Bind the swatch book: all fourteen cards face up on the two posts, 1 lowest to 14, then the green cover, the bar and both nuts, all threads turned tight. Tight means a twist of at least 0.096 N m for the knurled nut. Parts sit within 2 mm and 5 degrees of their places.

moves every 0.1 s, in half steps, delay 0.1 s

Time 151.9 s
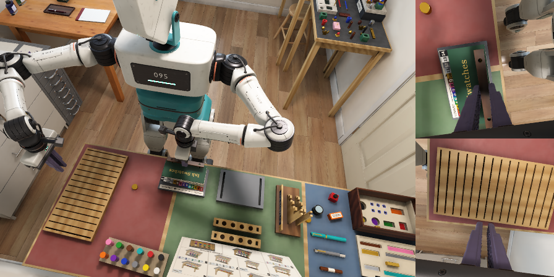C558 R372722353500600500480500402010e338659420 L489737370499600500517500599017e561652353

hold
L501504502
L504508505
L504512505
L501514502
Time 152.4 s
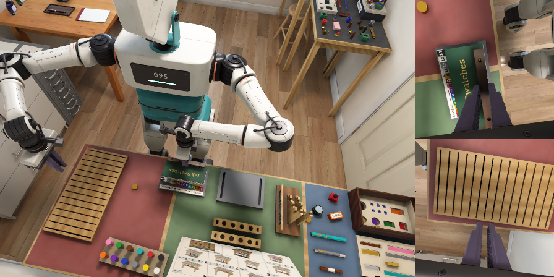C558 R372722353500600500480500402010e338659420 L490738370499600500517500599017e561653353

L500516500
L500520500
L500526500
L500530500502500499500
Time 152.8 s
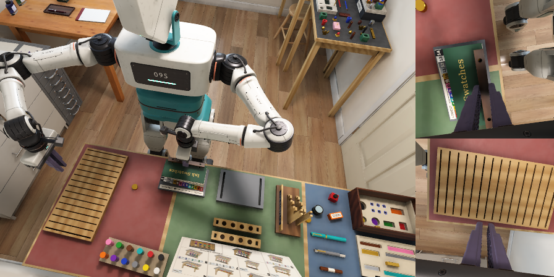C558 R372722353500600500480500402010e338659419 L490739370499600499517501599017e561653353

L500530500
hold
hold
hold
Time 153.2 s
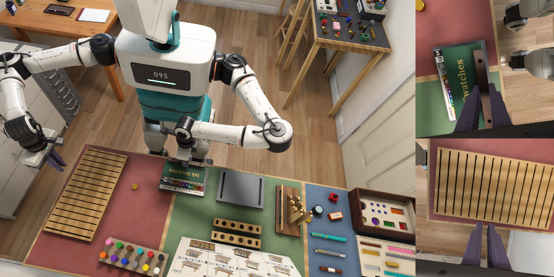C558 R372722353500600500480500402010e338659420 L490740370499600499517501599017e561654353

L500514500
L500506500
L499500498
L499496496
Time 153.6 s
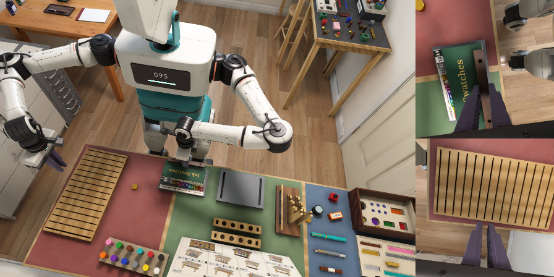C558 R372722353500600500480500402010e338660420 L490740370499600500517500599017e561654353

L498496494
L498500494
L499506498
L500514500
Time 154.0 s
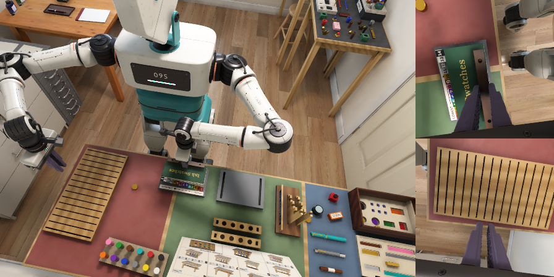C558 R372722353500600500480500402010e338659420 L489740369499600500517500599017e561654353

L500516500
L500514500e493500498
hold
hold
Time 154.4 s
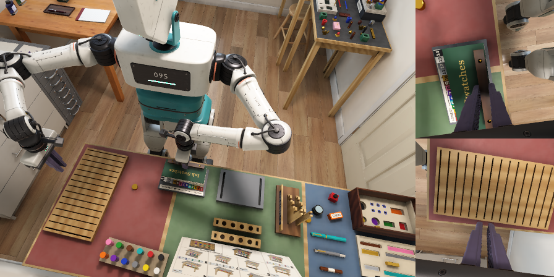C558 R372722353500600500480500402010e338659420 L489742369500600500517500599017e560654353

hold
hold
L500504500501498502524
hold
hold
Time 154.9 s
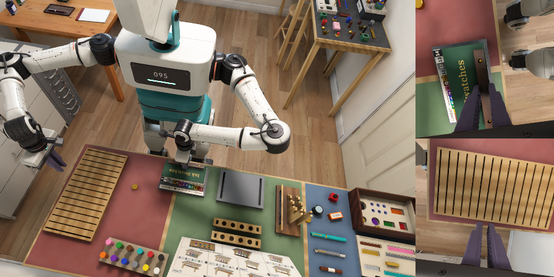C558 R372722353500600500480500402010e338659420 L489742369500600500516500599017e559654352

hold
hold
hold
L498484501
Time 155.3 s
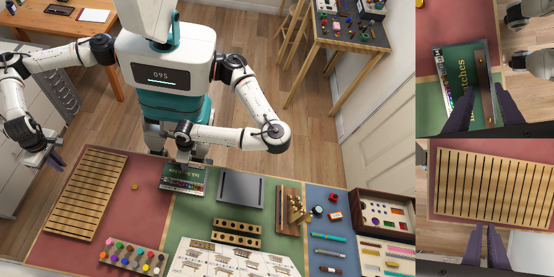C558 R372722353500600500480500402010e338659420 L489743369500600500516500599041e560654353

L498456501
L485450494500492500500
L464472487500476500500
L437494475500460500500
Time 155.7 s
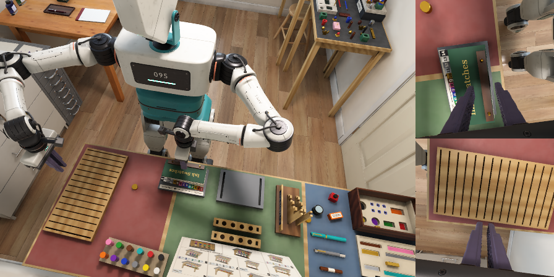C558 R372722353500600500480500402010e338659420 L487735369499600500511500599041e557650352

L412504465500444500500
L398508461500436500500
L391508461500432500500e398508486
Re499498503 L391510459498430501500
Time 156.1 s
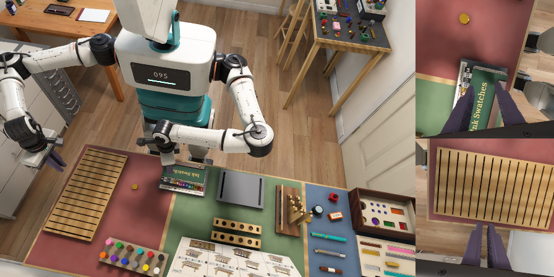C558 R372722353500600500480500402010e338660419 L467736361500600500468500595041e536653347

L390508457498432501500
L395510460499436503500
L405514465499440503500
L426526470498454501500
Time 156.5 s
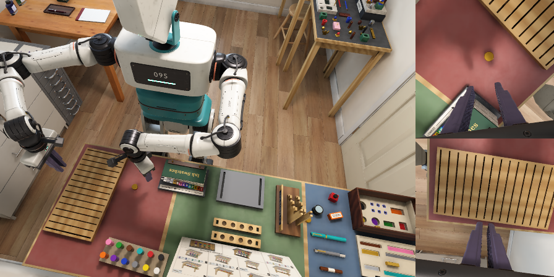C558 R372722353500600500480500402010e338659420 L444738352501600501426500567041e515656349

L456550481498472501500
L480560490499486503500
L494552496
L499532498
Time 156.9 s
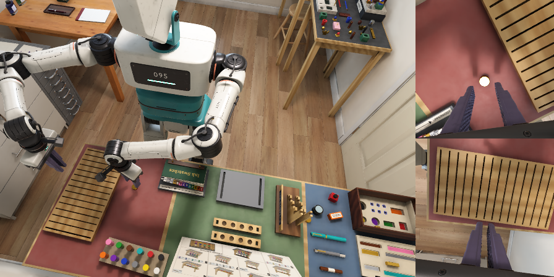C558 R372722353500600500480500402010e338659420 L435748349501600501414500551041e508663351

L499514498
hold
hold
hold
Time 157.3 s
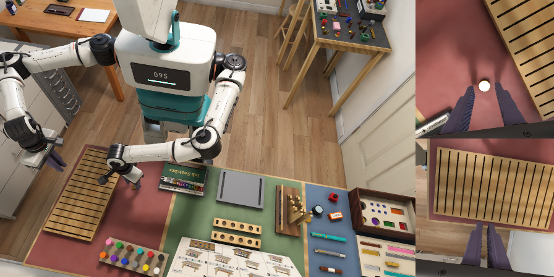C558 R372722353500600500480500402010e338659420 L435751349500600500414500552041e508664351

L500512500
L499526498
L499532498
L499528498
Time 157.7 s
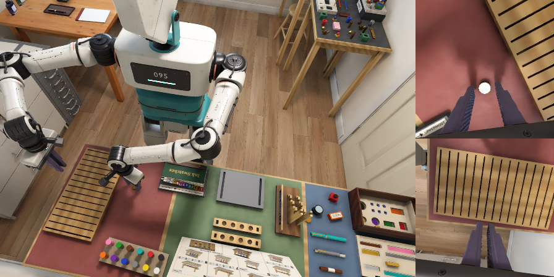C558 R372722353500600500480500402010e338659420 L435755348500600500414500552041e507666351

L499518498
hold
L500500500
L501500502500500500460
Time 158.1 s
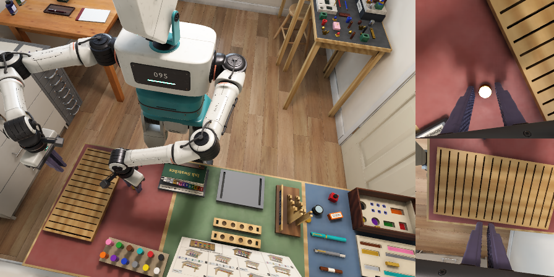C558 R372722353500600500480500402010e338659420 L435758348500600500414500552041e507668352

L502500499
hold
hold
hold
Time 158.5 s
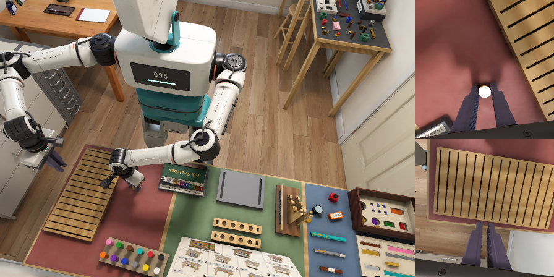C558 R372722353500600500480500402010e338659420 L435758348500600500414500552024e507667352

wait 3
L498484501
L498464501
L500432500
L504410501500498500500
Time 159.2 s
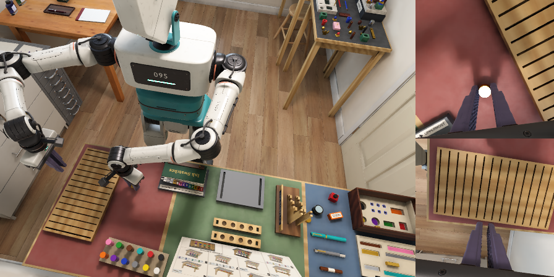C558 R372722353500600500480500402010e338659420 L435749348500600500414500552024e508663351

L513410508500488500500
L527426516499476498500
L548456528501460497500
L567484541502444499500
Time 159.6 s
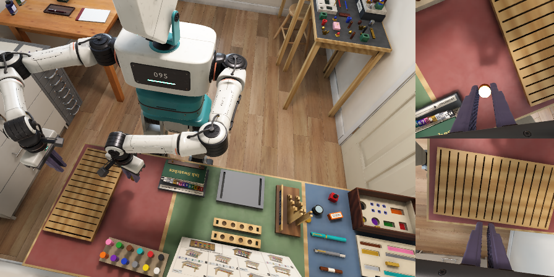C558 R372722353500600500480500402010e338659420 L441734352500600499406500535024e515653349

L577500545500436500500
L579506547502432499500
L579506547502430499500
L579506547502430499500
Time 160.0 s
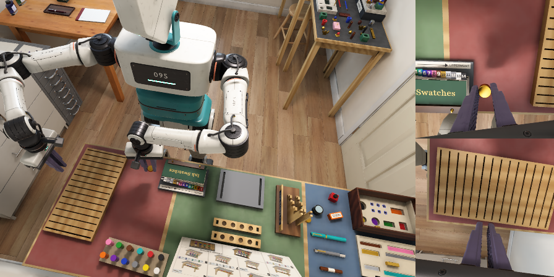C558 R372722353500600500480500402010e338659420 L458734362499600499401499485024e531652347

L577506545502434499500
L569506542501440497500
L551506531501456497500
L532504519501472497500
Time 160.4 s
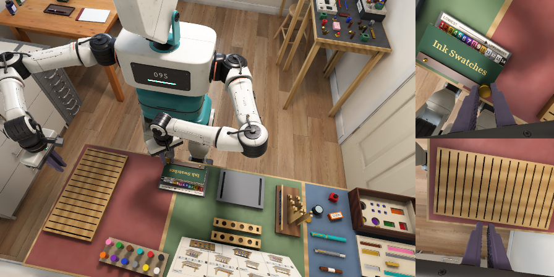C558 R372722353500600500480500402010e338659420 L473735371500600499417499445024e543652348

L516502509502486499500
hold
L500500500500500500500
hold
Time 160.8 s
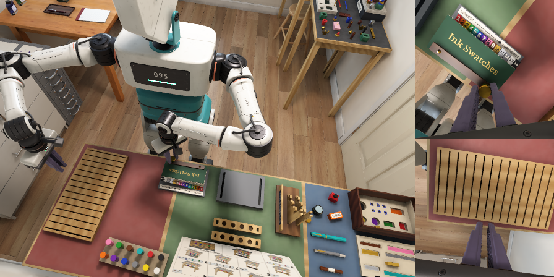C558 R372722353500600500480500402010e338659420 L475735372500600500420500440024e545652348

hold
L497506499
L498512501
L500516500
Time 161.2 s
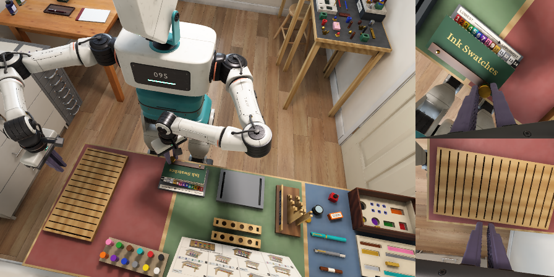C558 R372722353500600500480500402010e338659420 L475737372500600500420500440024e544653348

L500516500
L500514500
L500510500
hold
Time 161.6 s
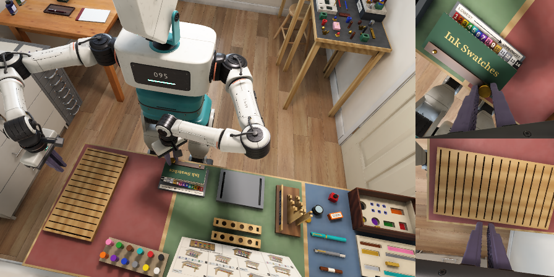C558 R372722353500600500480500402010e338659420 L475739372500600500420500440024e544655348

hold
hold
L500504500500546500500e494490500
L500504500500592500500
L500504500500610500500
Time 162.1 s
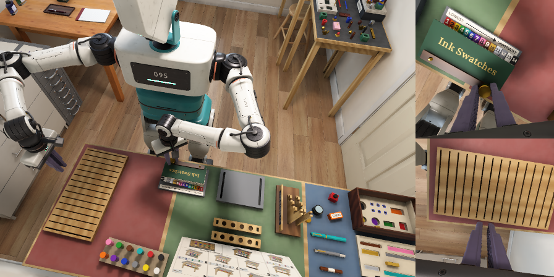C558 R372722353500600500480500402010e338658420 L475739372500600500405500470024e543653348

L500504500500612500500
L500504500500610500500
L500504500500610500500
L500504500500612500500e492484501
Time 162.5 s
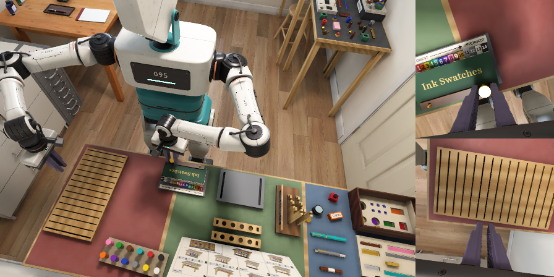C558 R372722353500600500480500402010e338658420 L475739372500600500414500550024e543652348

L502504499500612500500
L502504499500612500500
L502504499500610500500
L502504499500610500500
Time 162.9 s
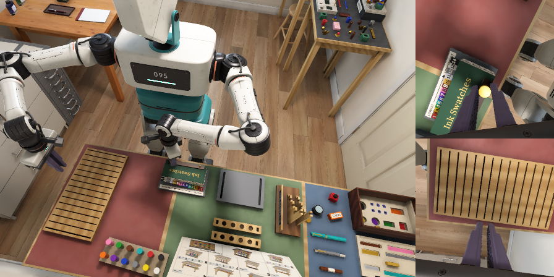C558 R372722353500600500480500402010e338659420 L475739372500600500480500598024e542649348

L502504499499612498500
L502504499499612498500e494488500
L501504497500610500500
L501504497500612500500
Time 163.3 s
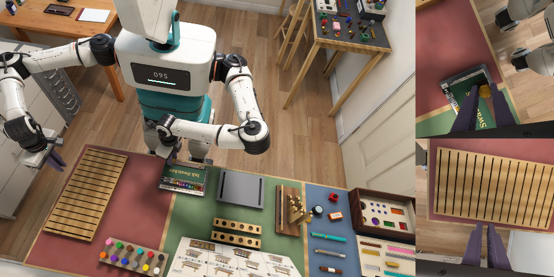C558 R372722353500600500480500402010e338659420 L475739372500600500559500581024e542647348

L501504497499612498500
L501504497499610498500e496490499
L501504497500610500500
L501504497500612500500
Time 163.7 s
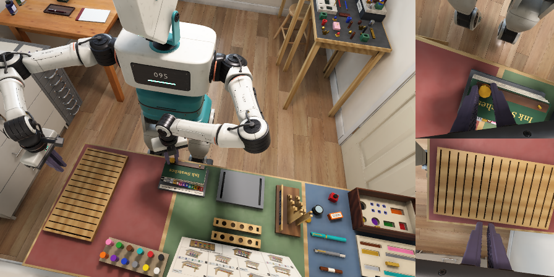C558 R372722353500600500480500402010e338659420 L475739372500600500599500510024e541646348

L501504497500612500500e496492501
L499504498499612498500
L499504496497610499500
L499504496500610500500
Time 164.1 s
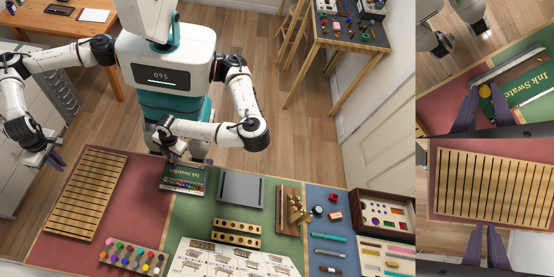C558 R372722353500600500480500402010e338659420 L475739372500600500574500433024e540644348

L499504498500604500510e494494500
L499504498498566501509
hold
L499504498500504500500
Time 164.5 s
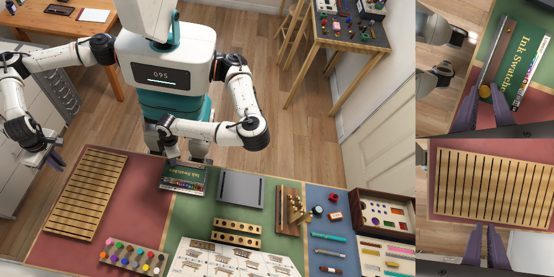C558 R372722353500600500480500402010e338659420 L475739372500600500533500406025e540643348

hold
hold
hold
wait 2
L500500500500454500500
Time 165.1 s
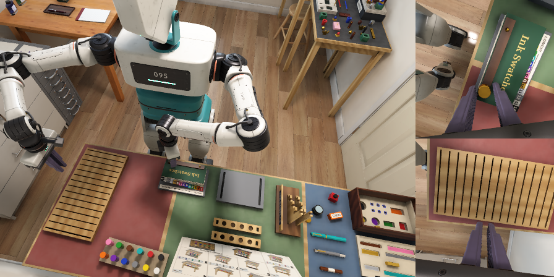C558 R372722353500600500480500402010e338659420 L475740372500600500532500405033e540644348

L500500500500406500500
L500500500500390500500
L500500500500390500500e500502500
L500500500500390500500
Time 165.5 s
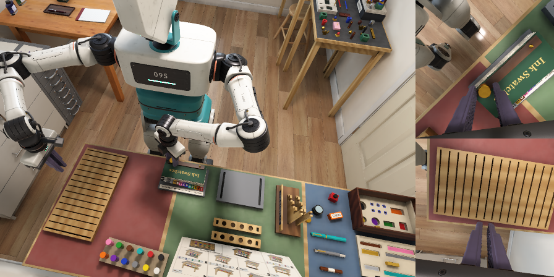C558 R372722353500600500480500402010e338659420 L475740372500600500584500445033e540645348

L500500500500390500500
L500500500499390503500
L500500500498390501500e502504499
L500500500500390500500
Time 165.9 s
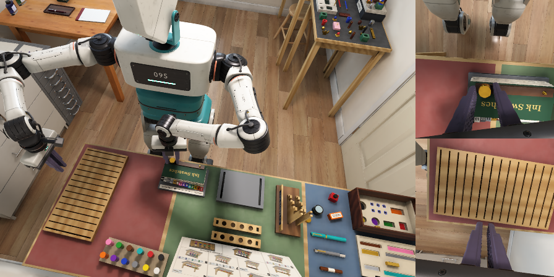C558 R372722353500600500480500402010e338659420 L475740372500600499597500526033e541646348

L500500500500390500500
L500500500501390502500e504506501
L500500500501392502500
L500500500500392500500
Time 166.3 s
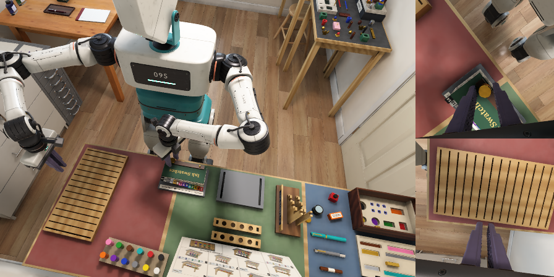C558 R372722353500600500480500402010e338659420 L475740372500600500546500589033e542648348

L500500500500390500500
L500500500500390500500e500502500
L500500500500390500500
L500500500500390500500
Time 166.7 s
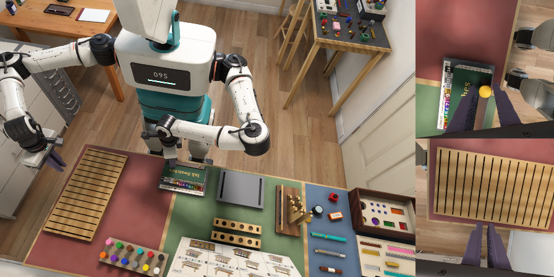C558 R372722353500600500480500402010e338659420 L475740372500600500475500597033e542649348

L500502500500390500500
L500500500498390501500
L500500500498390501500e500504500
L500500500500390500500
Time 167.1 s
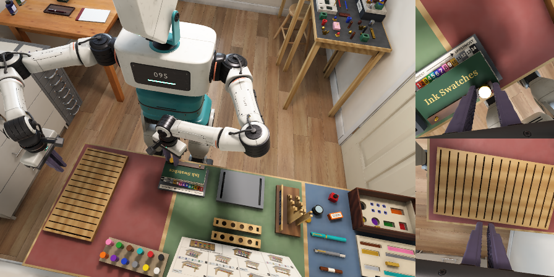C558 R372722353500600500480500402010e338659420 L475740372500600499407500536033e543652348

L500500500500390500500
L500500500500390500500
L500500500500398500467e500508500
L500500500500436500500
